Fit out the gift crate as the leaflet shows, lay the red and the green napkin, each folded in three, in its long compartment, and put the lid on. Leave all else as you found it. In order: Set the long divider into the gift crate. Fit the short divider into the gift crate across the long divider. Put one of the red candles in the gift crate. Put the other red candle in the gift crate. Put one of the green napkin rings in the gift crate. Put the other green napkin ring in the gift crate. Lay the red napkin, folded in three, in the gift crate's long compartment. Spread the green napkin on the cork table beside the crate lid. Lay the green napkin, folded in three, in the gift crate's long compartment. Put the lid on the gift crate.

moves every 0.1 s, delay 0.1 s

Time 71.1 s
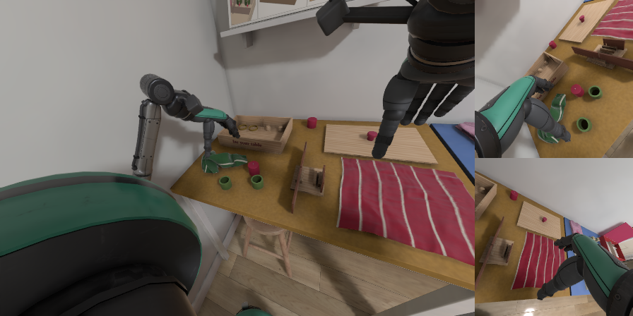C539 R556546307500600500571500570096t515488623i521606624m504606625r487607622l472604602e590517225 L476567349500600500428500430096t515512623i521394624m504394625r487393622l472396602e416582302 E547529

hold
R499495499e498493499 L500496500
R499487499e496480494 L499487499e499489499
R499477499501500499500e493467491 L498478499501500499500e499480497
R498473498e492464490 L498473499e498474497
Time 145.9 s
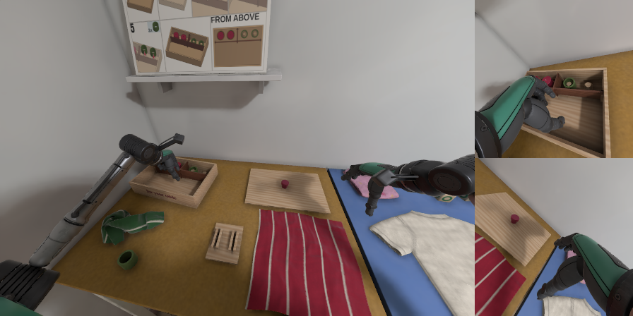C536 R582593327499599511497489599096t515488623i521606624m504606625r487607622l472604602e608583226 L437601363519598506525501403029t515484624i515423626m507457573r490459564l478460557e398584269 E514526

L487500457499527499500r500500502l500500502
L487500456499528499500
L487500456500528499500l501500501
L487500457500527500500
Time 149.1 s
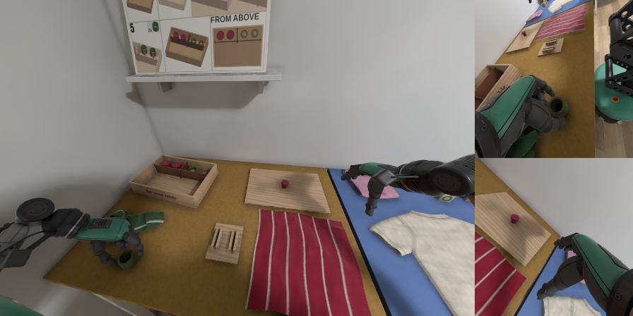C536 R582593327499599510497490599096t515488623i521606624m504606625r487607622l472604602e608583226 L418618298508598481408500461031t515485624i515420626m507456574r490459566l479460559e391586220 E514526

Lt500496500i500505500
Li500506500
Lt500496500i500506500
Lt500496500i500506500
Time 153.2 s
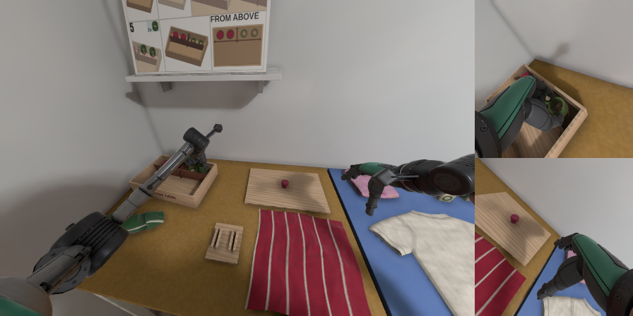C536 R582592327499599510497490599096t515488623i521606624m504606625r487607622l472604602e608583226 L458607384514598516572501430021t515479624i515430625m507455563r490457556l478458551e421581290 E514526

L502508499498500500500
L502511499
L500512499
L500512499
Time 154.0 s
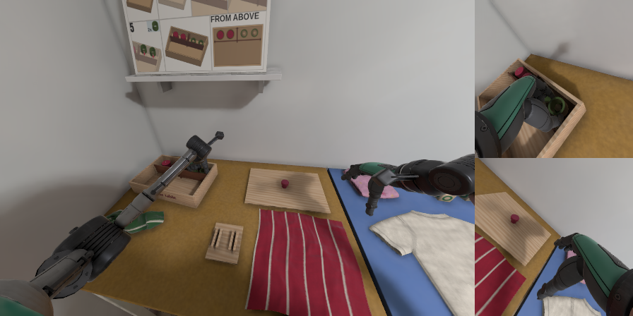C536 R582592327499599510497490599096t515488623i521606624m504606625r487607622l472604602e608583226 L458615384514598514572499430021t515479624i515430625m507455563r490457556l478458551e422583289 E514526

L500501500
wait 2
Lt501494499i501506499
Lt499500500i500500501
Lt500501500i500499500
Lt500502500i500499500
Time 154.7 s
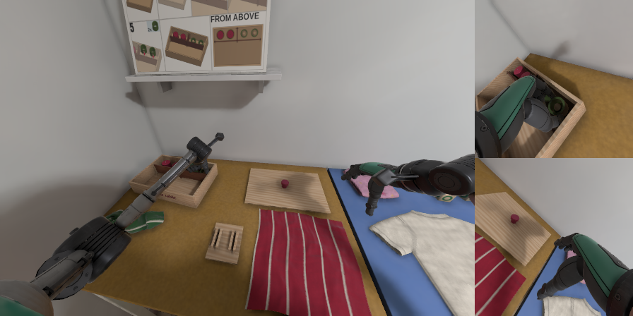C536 R582592327499599510497490599096t515488623i521606624m504606625r487607622l472604602e608583226 L458616384514598514572499430022t515479624i516429626m507455563r490457556l478458551e422583289 E514526

Lt500503500i500498499
Lt500504500i500498500
Lt500505500i500496500
Lt500505500i500497500
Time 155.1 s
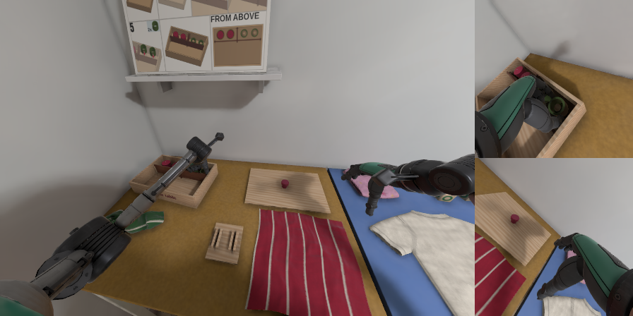C536 R582592327499599510497490599096t515488623i521606624m504606625r487607622l472604602e608583226 L458616384515598514572499430025t515481624i515426625m507455563r490457556l478458551e422583289 E514526

Lt500505500
hold
L500492499t500503500
L500480499
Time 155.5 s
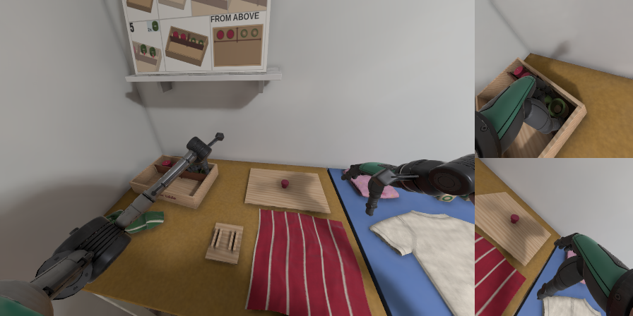C536 R582592327499599510497490599096t515488623i521606624m504606625r487607622l472604602e608583226 L458616384515598514572499430030t515485624i515424625m507455563r490457556l478458551e422583289 E514526

L502468498500501500500t501500500m500500502r500501501l500501501e497489507
L506462496500504501500t501497500i500499500m500501506r500503503l500502504
L516467489500510502500m500502507r500502506l500501503
L530481479499517503500t500498500m499501507l501501505
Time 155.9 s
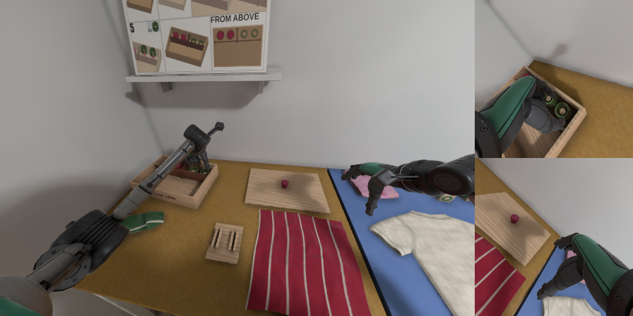C536 R582593327499599510497489599096t515488623i521606624m504606625r487607622l472604602e608583226 L460603383514598514569500428030t515485624i515423625m507456567r490460558l478460553e422580291 E514526

L540492472499522504500m499500505r500500503l501501504
L544495470499524505500m500500504r500500502l501501504
L544496470499525505500r500500502e501502499
L544496470499525505500r500500502l500500502e502500501
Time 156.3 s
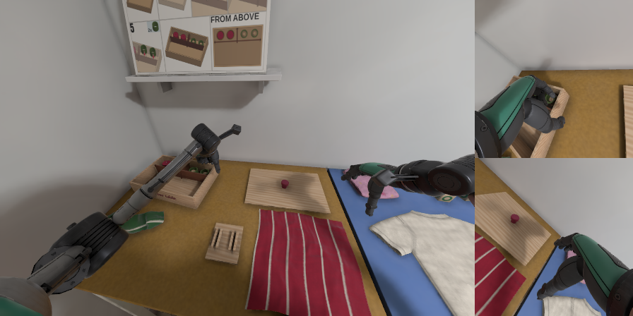C536 R582593327499599510497490599096t515488623i521606624m504606625r487607622l472604602e608583226 L476599371511599509543503410029t515484624i515423625m506457573r490460563l479461558e421581290 E514526

L543495470499525505500r500500502
L543495470499525504500r500500502
L543495470498524504500
L544496470499524504500
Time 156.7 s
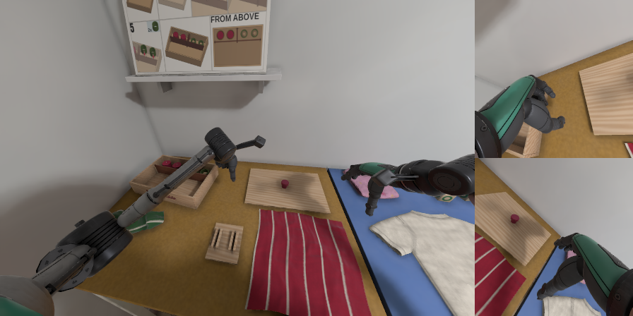C536 R582593327499599510497490599096t515488623i521606624m504606625r487607622l472604602e608583226 L494597358506600504509504400029t515484624i515423625m507457574r490460565l478461560e423581291 E514526

L541496472499523504500
L534496476499519504500
L525497482499514503500
L517498489499509501500
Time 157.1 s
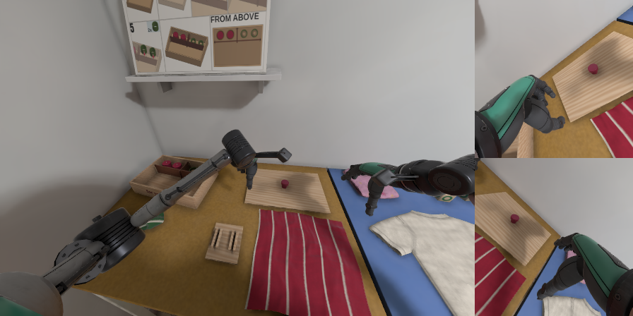C536 R582593327499599510497490599096t515488623i521606624m504606625r487607622l472604602e608583226 L510595347501600502479502402029t515484624i515423625m507457574r490460566l478461560e430582293 E514526

L509499494499505500500
hold
hold
hold
Li500498500m500500501
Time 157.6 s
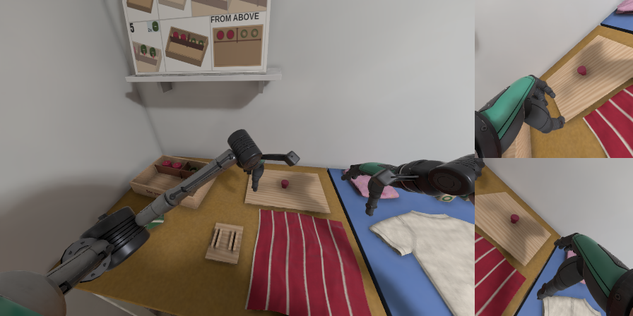C536 R582593327499599510497490599096t515488623i521606624m504606625r487607622l472604602e608583226 L513595345500600501472501404029t515484624i515423625m507457574r490460566l478461560e432581293 E514526

Lt500506502i501491502m499499512
Lt500516501i504485501m498490532
Lt500523499i505477499m499461546
Lt500522497i506480497m500440537
Li505487498m501455519
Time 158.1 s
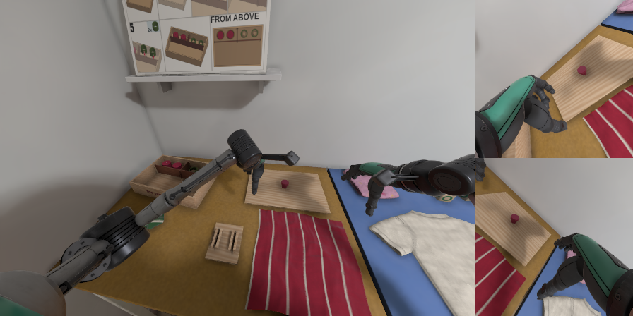C536 R582593327499599510497490599096t515488623i521606624m504606625r487607622l472604602e608583226 L513595345500600501472501404056t515498625i519407627m505447607r490460566l478461560e432581293 E514526

Lm502471503
Lt500502500m501489500
hold
hold
